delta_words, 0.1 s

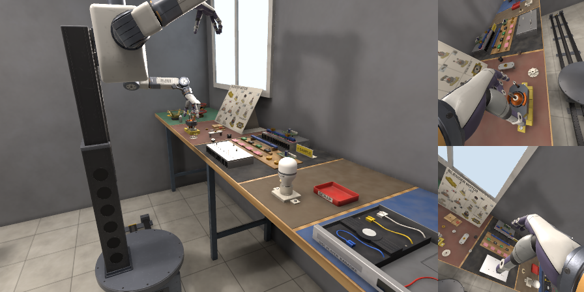R -55 -135 1350, 0 100 0, 91 0 40, 96, tips 15 -12 123, 21 106 124, 4 106 125, -13 107 122, -28 104 102. L -185 328 1609, -14 98 -14, -80 -2 60, 69, tips 15 10 124, 15 -104 124, 7 -43 74, -10 -40 66, -21 -39 59. Camera 1237, -1 31 95, 100 3 0

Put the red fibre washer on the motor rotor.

L open 3t500502500i500499500m500500500r500500500l500500499
